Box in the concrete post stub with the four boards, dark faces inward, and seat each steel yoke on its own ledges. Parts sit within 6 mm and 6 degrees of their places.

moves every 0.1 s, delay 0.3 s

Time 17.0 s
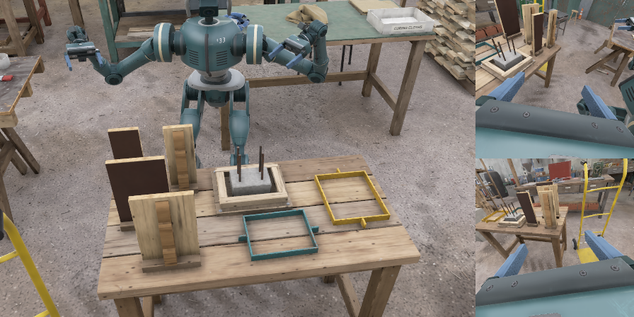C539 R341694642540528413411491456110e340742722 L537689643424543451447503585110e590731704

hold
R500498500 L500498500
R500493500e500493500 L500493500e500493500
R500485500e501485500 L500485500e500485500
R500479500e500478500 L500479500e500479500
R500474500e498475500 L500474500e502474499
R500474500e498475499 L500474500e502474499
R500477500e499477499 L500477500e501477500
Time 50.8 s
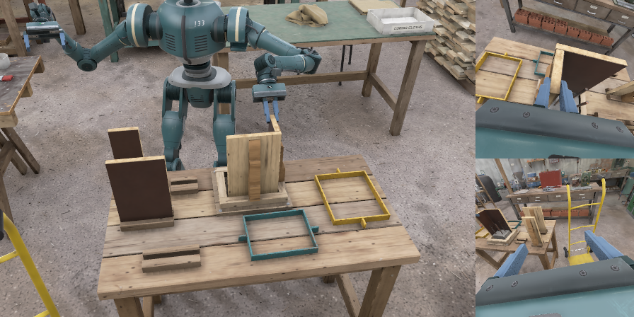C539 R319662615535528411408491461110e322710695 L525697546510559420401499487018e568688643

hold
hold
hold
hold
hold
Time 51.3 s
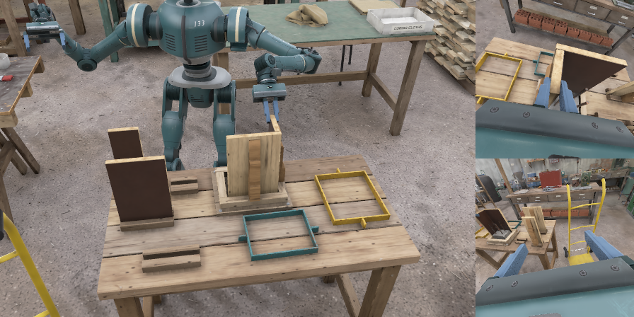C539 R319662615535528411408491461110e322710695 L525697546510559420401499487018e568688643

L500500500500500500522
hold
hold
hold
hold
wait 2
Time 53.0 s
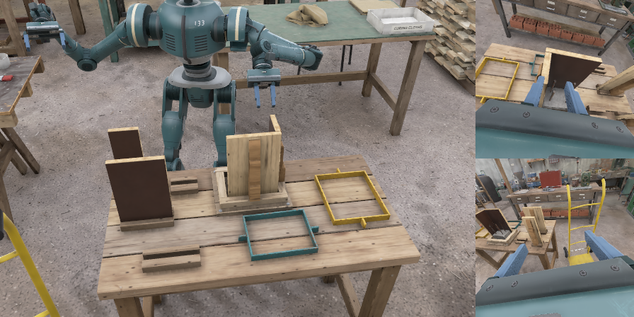C539 R319662615535528411408491461110e322710695 L520686553506556418400500493040e569685644

L454503487492518502500
L455504488492518502500
L457504489493519502500
L458504490494519502500e489508490
L459504492495519503500e489505489
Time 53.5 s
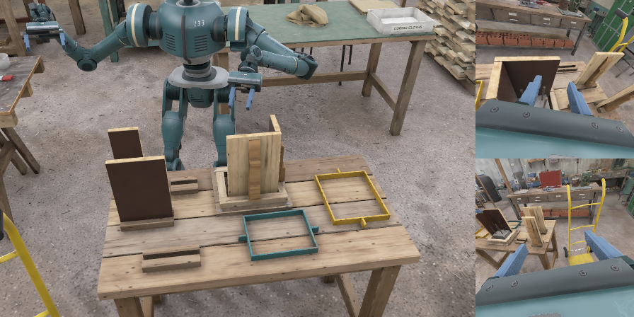C539 R319662615535528411408491461110e322710695 L495684548477543413403500526050e563692637

L460503495496519503500
L463502498499519501500
L465499500501519499500
L465497501503518498500
L464496500505518496500
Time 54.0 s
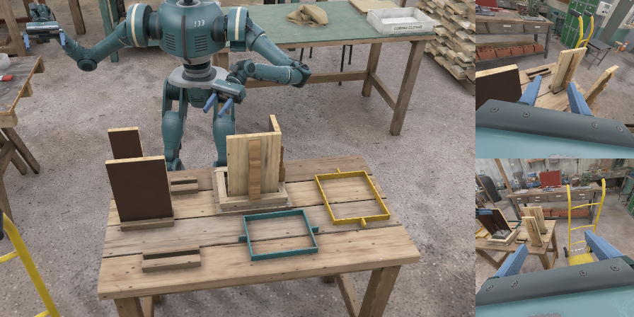C539 R319662615535528411408491461110e322710695 L472686543447533422418500557050e556696631

L462495499506517494500
L460495498506517492500
L458496497505517491500
L457498496505517491500
L455504495504517492500
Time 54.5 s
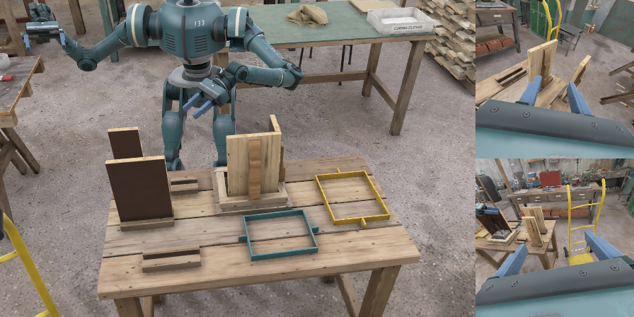C539 R319662615535528411408491461110e322710695 L453685543426541446441499581050e546693619

L454509495503517492500
L457516495501516493500
L462520495500514495500
L473521496500510497500
L483516498500506499500
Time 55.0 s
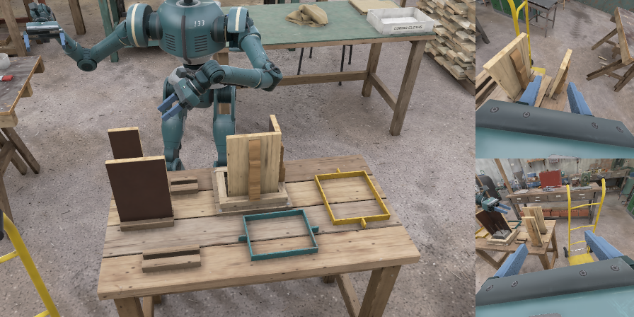C539 R319662615535528411408491461110e322710695 L432685542421554472466499594050e523685605

L493509499500503500500
hold
L500500500
hold
L499500500
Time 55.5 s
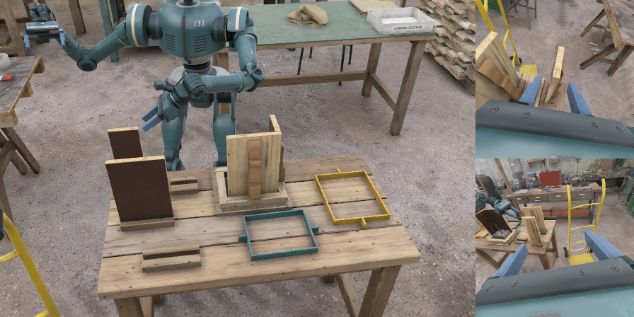C539 R319662615535528411408491461110e322710695 L417694540420559489486500599050e508684602

L494503500
L488506500
L481510499500501501500
L478512498
L480512498
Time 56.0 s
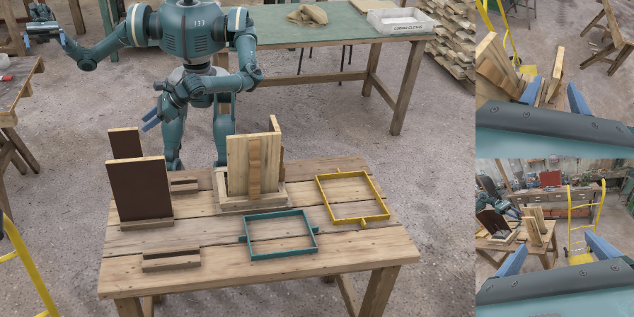C539 R319662615535528411408491461110e322710695 L416694540420559489486500599050e507684602

L486510498500500500500
L493506499
L497502500
hold
L500499500500500500460
